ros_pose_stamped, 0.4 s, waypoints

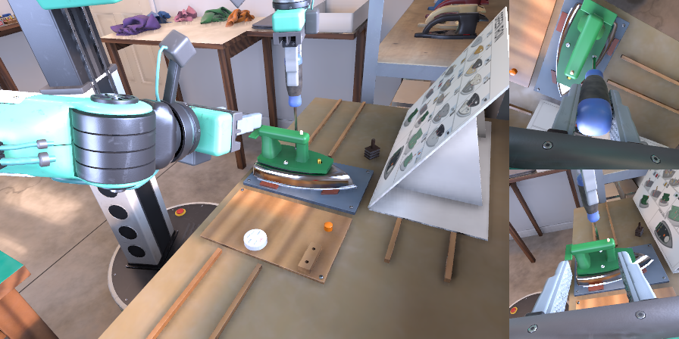R 403 -367 1032, 32 88 -35, 94 -34 -1, 52. L 473 -176 1020, 0 0 -100, 8 100 0, 29. Base. Camera 528 -794 1254, -20 79 -58, 98 17 -11
right_pose: {position: {x: 0.4029, y: -0.3668, z: 1.0324}, orientation: {x: -0.675, y: -0.469, z: -0.466, w: 0.329}}
right_gripper: {position: 0.0516}
left_pose: {position: {x: 0.4733, y: -0.1760, z: 1.0200}, orientation: {x: -0.041, y: -0.999, z: -0.001, w: 0.001}}
left_gripper: {position: 0.0289}
base: {forward: 0.0000, left: 0.0000, turn_left: 0.000}

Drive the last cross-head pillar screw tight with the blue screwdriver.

right_pose: {position: {x: 0.4026, y: -0.3674, z: 1.0321}, orientation: {x: -0.675, y: -0.469, z: -0.465, w: 0.329}}
left_pose: {position: {x: 0.4729, y: -0.1753, z: 1.0194}, orientation: {x: -0.304, y: -0.953, z: -0.004, w: 0.005}}
left_gripper: {position: 0.0179}
base: {forward: 0.0003, left: -0.0002, turn_left: 0.000}
